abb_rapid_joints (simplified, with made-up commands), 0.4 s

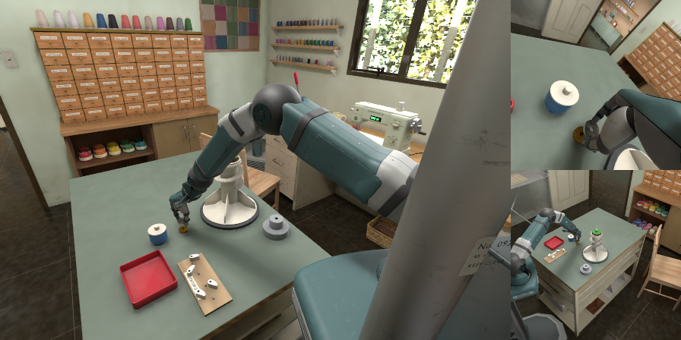R joints -40 61 79 4 0, 577 450 56, 0 0 -100, 77 64 -1, 16, tips 14 25 125, 15 69 126, 6 44 68. Torso joints 693. Base. Camera -176 328 635, 87 -16 -46, -17 -99 2
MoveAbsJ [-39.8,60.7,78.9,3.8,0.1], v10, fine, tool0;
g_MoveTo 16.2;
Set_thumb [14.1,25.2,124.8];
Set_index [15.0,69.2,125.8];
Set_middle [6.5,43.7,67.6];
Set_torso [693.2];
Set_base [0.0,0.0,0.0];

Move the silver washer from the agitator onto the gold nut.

MoveAbsJ [-39.8,62.3,78.1,2.9,0.1], v20, fine, tool0;
g_MoveTo 0.9;
Set_thumb [14.4,29.4,124.1];
Set_index [15.4,64.8,125.1];
Set_middle [6.4,43.8,67.6];
